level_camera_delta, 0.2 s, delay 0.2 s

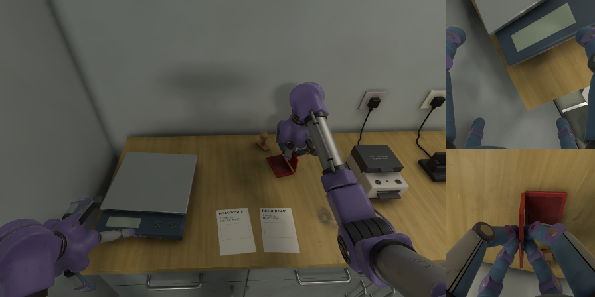R 253 649 647, 5 99 16, -87 -4 50, 6, tips 0 -13 178, 13 1 179, 1 13 179, -12 0 178. L -362 639 299, -12 88 47, 97 0 24, 195, tips 0 110 179, 110 0 179, 0 -110 179, -110 0 179. Camera 713, 0 70 72, 100 0 0

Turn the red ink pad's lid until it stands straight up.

R500502500500500500550t500473500i530499500m499528500r469501500 L500500500
